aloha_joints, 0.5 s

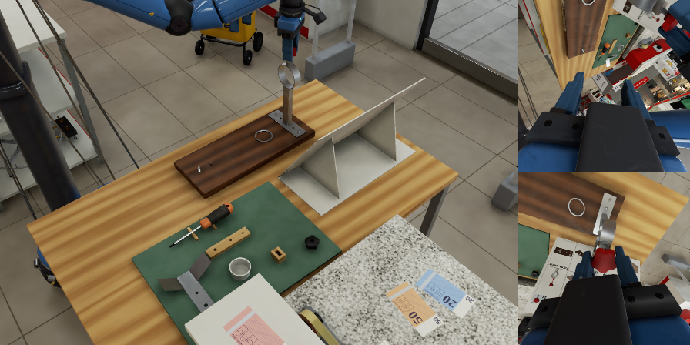R joints 7 50 59 -1 -109 -145, 691 -289 303, 0 -1 -100, 67 75 -1, 37. L joints -19 45 61 52 -100 46, 585 -146 340, -26 -73 -63, 35 -68 65, 62. Torso joints 844. Base. Camera 195 -1421 1073, 23 66 -72, 94 -34 -1
[-0.338, 0.783, 1.073, 0.914, -1.753, 0.810, 0.66, 0.115, 0.881, 1.031, -0.012, -1.910, -2.532, 0.39, 0.844, 0.000, 0.000, 0.000]

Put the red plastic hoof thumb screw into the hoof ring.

[-0.338, 0.782, 1.075, 0.914, -1.753, 0.811, 0.66, 0.116, 0.871, 1.017, -0.012, -1.885, -2.532, 0.29, 0.844, 0.000, 0.000, 0.000]
